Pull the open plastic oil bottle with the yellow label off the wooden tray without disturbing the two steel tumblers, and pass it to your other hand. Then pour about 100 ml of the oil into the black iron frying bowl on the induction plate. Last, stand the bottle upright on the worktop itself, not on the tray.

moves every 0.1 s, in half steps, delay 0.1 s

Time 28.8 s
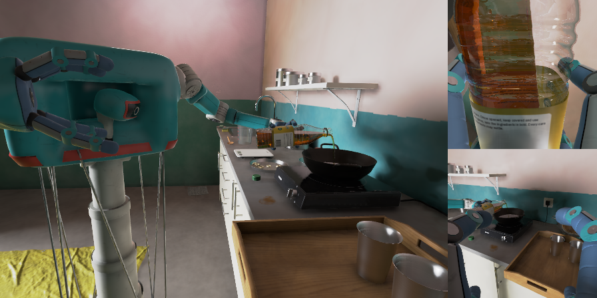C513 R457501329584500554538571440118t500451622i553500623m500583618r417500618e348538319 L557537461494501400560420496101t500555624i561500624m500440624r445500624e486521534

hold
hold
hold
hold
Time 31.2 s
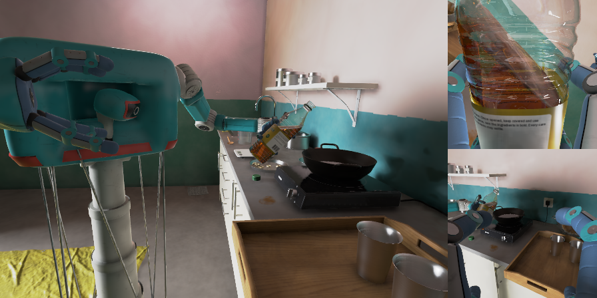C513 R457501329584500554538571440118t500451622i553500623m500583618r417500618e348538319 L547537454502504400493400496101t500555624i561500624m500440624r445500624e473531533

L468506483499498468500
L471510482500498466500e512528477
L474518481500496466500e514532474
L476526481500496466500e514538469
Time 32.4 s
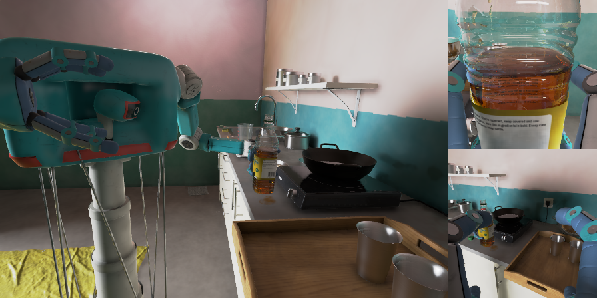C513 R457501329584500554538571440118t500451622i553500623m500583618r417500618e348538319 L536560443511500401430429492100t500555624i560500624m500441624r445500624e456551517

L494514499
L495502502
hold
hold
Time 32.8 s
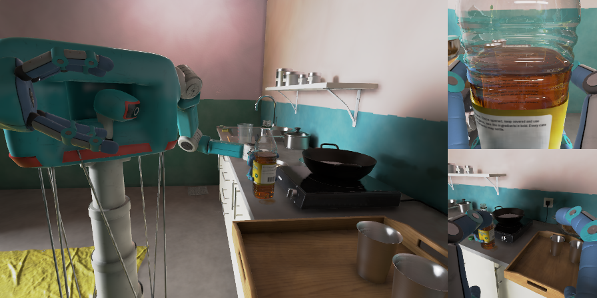C513 R457501329584500554538571440118t500451622i553500623m500583618r417500618e348539319 L536563442511500401429430492100t500554624i560500624m500441623r445500623e456552515

hold
hold
hold
L496498503
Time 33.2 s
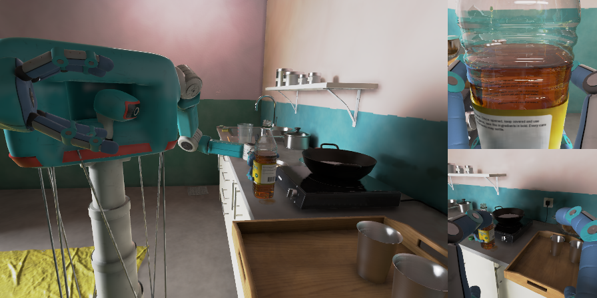C513 R457501329584500554538571440118t500451622i553500623m500583618r417500618e348539319 L536563443511501401429430492100t500554624i560500624m500442623r445500623e456552515

hold
hold
hold
L495500502
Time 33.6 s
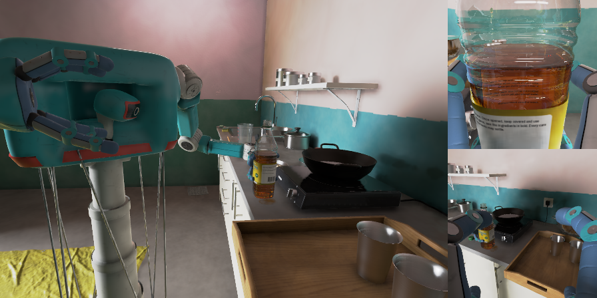C513 R457501329584500554538571440118t500451622i553500623m500583618r417500618e348539319 L536563443511501401429430492100t500554623i560500624m500442623r445500623e456552515

L495504502
L496506500
L496506500
L495508502
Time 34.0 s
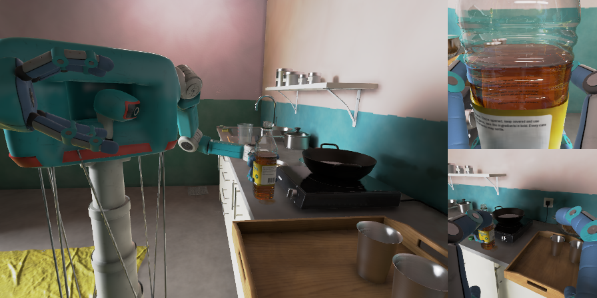C513 R457501329584500554538571440118t500451622i553500623m500583618r417500618e348539319 L536564443511500401429430492100t500554623i560500624m500442623r445500623e457552515

L495508502
L495510502
R495502504 L496496500
L496494500t500491500i485500501
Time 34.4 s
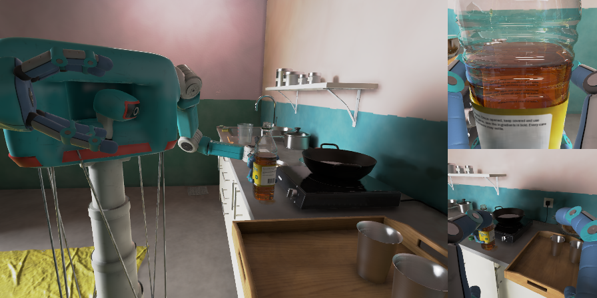C513 R457501329584500554538570440118t500451622i553500623m500583618r417500618e348538319 L536565443511500401429430493100t500555623i560500624m500442623r446500623e457553514

R495500502
hold
hold
hold
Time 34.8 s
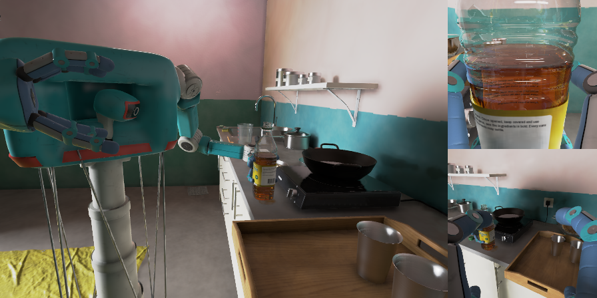C513 R457501329584500554538571440118t500451622i553500623m500583618r417500618e348539319 L536564443511501401429430492099t500554623i560500624m500442623r445500623e457552515

L496502503t500496500i493500501m500509501r508500500
L495504502t500501500i500500501m500500501r500500501
L495504502t500501500i501500500m500498500r498500500
Lt500502500i502500500m500498500r497500500
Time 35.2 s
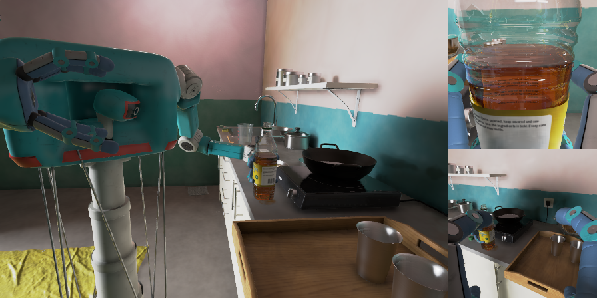C513 R457501329584500554538571440118t500451622i553500623m500583618r417500618e348539319 L536564443511500401429430492102t500556623i561500624m500440623r444500623e457553515

L495496509t500503500i503500500m500497500r497500500
L493484517t500509500i508500500m500493500r489500500
L491468529t500519498i518500495m500483497r480500497
L491456543t500524493i527500486m500479492r475500492
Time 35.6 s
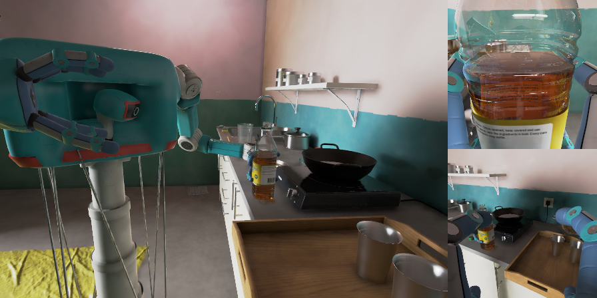C513 R457501329584500554538571440118t500451622i553500623m500583618r417500618e348539319 L536562445511500401429430492114t500562623i568500624m500434623r436500623e456552516

L490452553t500516494i519500489m500485494r483500493
L490450558t500510495i507500495m500493496r492500496
L490450562i497500502
L490452562t500501500
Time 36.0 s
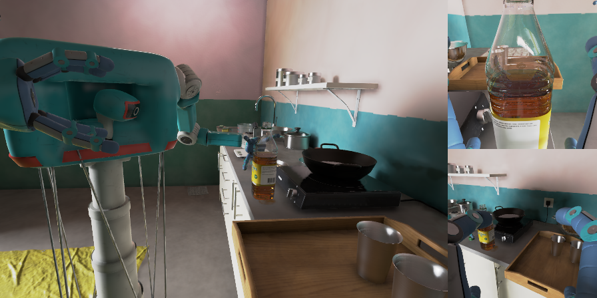C513 R457501329584500554538571440118t500451622i553500623m500583618r417500618e348539319 L534551457511501401429430492126t500583617i587500614m500417617r417500617e453546522

L489458560
R496500500 L491464556
L491474543
L493484526
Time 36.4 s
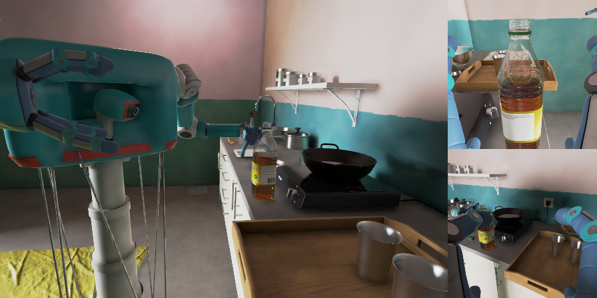C513 R457501329584500554538571440118t500451622i553500623m500583618r417500618e348539319 L533542469511501401429430492126t500583617i583500617m500417617r417500617e451540528

L495492513
hold
hold
hold
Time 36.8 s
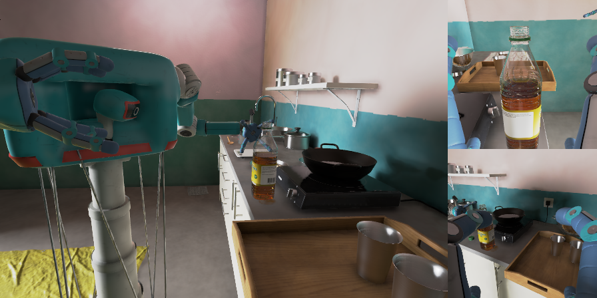C513 R457501329584500554538571440118t500451622i553500623m500583618r417500618e348539319 L533540471511501401429430492126t500583617i583500617m500417617r417500617e450538529

hold
hold
L497504501
hold
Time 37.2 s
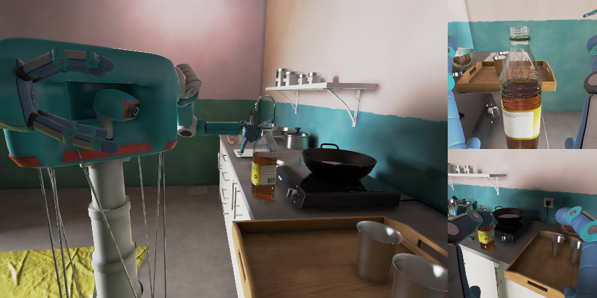C513 R457501329584500554538571440118t500451622i553500623m500583618r417500618e348539319 L533540471511500401429430492126t500583617i583500617m500417617r417500617e450538529

hold
hold
hold
hold
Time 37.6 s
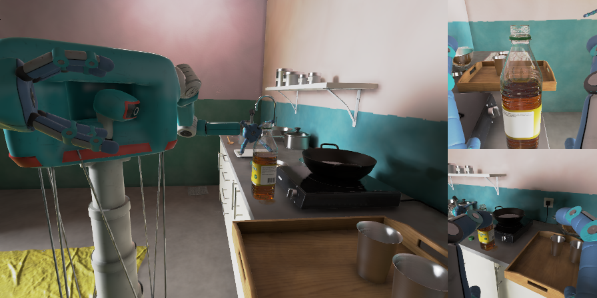C513 R457501329584500554538571440118t500451622i553500623m500583618r417500618e348539319 L533540471511500401429430492126t500583617i583500617m500417617r417500617e450538529

hold
hold
hold
hold
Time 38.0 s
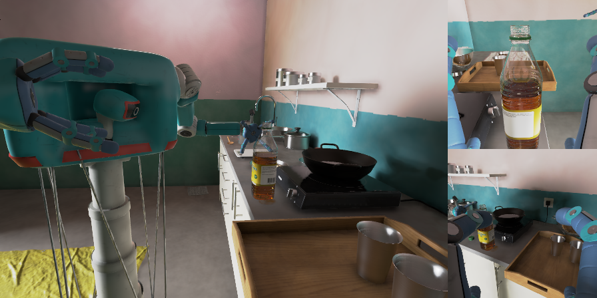C513 R457501329584500554538571440118t500451622i553500623m500583618r417500618e348539319 L533540471511500401429430492126t500583617i583500617m500417617r417500617e450538529

hold
hold
hold
hold
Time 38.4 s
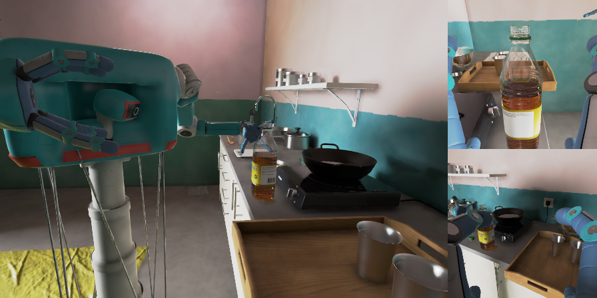C513 R457501329584500554538571440118t500451622i553500623m500583618r417500618e348539319 L533540471511500401429430492126t500583617i583500617m500417617r417500617e450538529

hold
hold
hold
hold
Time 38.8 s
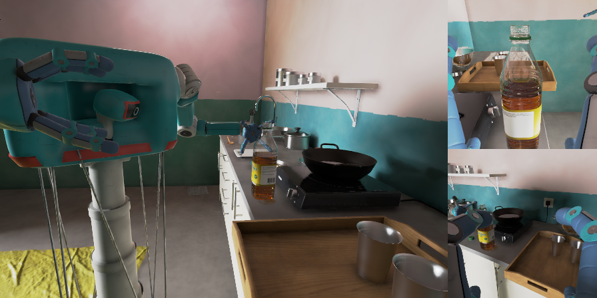C513 R457501329584500554538571440118t500451622i553500623m500583618r417500618e348539319 L533540471511500401429430492126t500583617i583500617m500417617r417500617e450538529

done
